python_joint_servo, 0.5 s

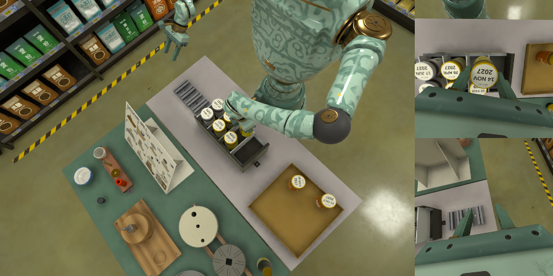R joints 34 86 -60 132 44 -58 -96, 410 -366 216, 64 0 -77, 1 -100 0, 50. L joints 101 27 -116 104 125 -85 84, 392 121 217, -17 4 -98, 23 97 1, 55. Torso joints 430. Base. Camera 656 395 1173, -11 -33 -94, -76 64 -13
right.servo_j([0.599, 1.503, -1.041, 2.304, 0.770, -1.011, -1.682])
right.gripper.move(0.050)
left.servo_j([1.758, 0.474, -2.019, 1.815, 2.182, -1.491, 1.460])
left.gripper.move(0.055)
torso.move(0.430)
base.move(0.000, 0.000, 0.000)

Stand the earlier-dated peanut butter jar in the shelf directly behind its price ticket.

right.servo_j([0.598, 1.505, -1.041, 2.304, 0.768, -1.009, -1.681])
left.servo_j([1.764, 0.430, -2.021, 1.785, 2.203, -1.468, 1.551])
left.gripper.move(0.047)
